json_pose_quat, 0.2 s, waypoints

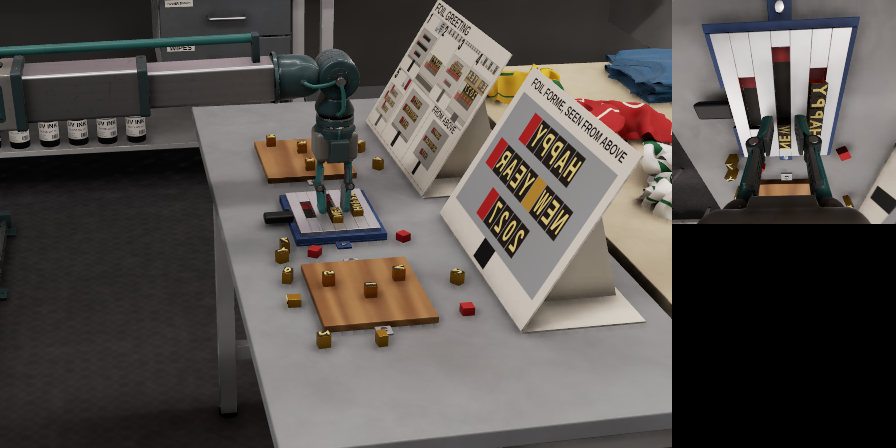R 859 -23 41, 0 0 -100, 100 -1 0, 27. Base. Camera 482 -1742 808, 20 89 -42, 98 -21 2
{"arm": {"position": [0.859, -0.023, 0.041], "rotation": [0.000, 0.711, 0.703, -0.001], "gripper": 0.027}, "base": [0.000, 0.000, 0.000]}

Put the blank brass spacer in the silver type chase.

{"arm": {"position": [0.859, -0.037, 0.088]}}
